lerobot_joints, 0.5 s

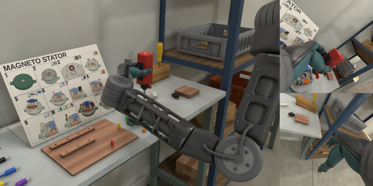R joints 82 30 -107 131 35 -89 107, 384 -30 109, 0 0 -100, 100 0 0, 86, tips 15 -4 125, 24 97 125, 6 98 125, -10 40 66. L joints -23 20 52 108 109 -68 16, 381 480 220, 43 -90 -11, -90 -43 -1, 35, tips 16 -20 125, 22 -70 125, 4 -70 125, -13 -70 121. Torso joints 407. Base. Camera -473 733 529, 88 -25 -41, -27 -96 1
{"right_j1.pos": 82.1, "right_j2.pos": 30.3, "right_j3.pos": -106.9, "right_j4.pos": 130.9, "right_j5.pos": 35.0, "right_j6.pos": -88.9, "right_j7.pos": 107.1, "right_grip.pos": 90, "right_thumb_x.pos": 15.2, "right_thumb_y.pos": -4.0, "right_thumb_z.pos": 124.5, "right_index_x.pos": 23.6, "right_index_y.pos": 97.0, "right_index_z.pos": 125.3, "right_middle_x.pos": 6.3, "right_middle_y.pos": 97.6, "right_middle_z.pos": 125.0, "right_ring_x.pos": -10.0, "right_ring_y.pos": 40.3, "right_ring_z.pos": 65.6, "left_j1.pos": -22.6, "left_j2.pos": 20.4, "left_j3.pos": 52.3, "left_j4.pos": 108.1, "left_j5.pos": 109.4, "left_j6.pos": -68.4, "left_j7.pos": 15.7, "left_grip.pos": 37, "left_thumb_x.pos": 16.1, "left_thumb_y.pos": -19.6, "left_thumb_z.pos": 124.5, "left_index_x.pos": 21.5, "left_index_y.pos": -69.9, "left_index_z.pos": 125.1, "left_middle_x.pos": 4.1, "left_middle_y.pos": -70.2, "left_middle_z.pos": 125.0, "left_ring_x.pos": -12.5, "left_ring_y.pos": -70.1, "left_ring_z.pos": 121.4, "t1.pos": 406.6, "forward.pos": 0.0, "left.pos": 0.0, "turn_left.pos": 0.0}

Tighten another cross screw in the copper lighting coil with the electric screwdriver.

{"right_j1.pos": 82.1, "right_j2.pos": 30.3, "right_j3.pos": -106.9, "right_j4.pos": 130.8, "right_j5.pos": 35.0, "right_j6.pos": -88.9, "right_j7.pos": 107.1, "right_grip.pos": 90, "right_thumb_x.pos": 15.2, "right_thumb_y.pos": -4.0, "right_thumb_z.pos": 124.4, "right_index_x.pos": 24.1, "right_index_y.pos": 97.2, "right_index_z.pos": 125.3, "right_middle_x.pos": 6.3, "right_middle_y.pos": 97.8, "right_middle_z.pos": 125.0, "right_ring_x.pos": -10.0, "right_ring_y.pos": 40.3, "right_ring_z.pos": 65.9, "left_j1.pos": -22.1, "left_j2.pos": 19.7, "left_j3.pos": 51.8, "left_j4.pos": 106.8, "left_j5.pos": 109.6, "left_j6.pos": -68.7, "left_j7.pos": 13.8, "left_grip.pos": 22, "left_thumb_x.pos": 20.2, "left_thumb_y.pos": -65.6, "left_thumb_z.pos": 104.6, "left_index_x.pos": 20.1, "left_index_y.pos": -44.9, "left_index_z.pos": 116.7, "left_middle_x.pos": 4.9, "left_middle_y.pos": -56.0, "left_middle_z.pos": 119.5, "left_ring_x.pos": -12.0, "left_ring_y.pos": -65.1, "left_ring_z.pos": 119.9, "t1.pos": 406.7, "forward.pos": 0.0, "left.pos": 0.0, "turn_left.pos": 0.0}
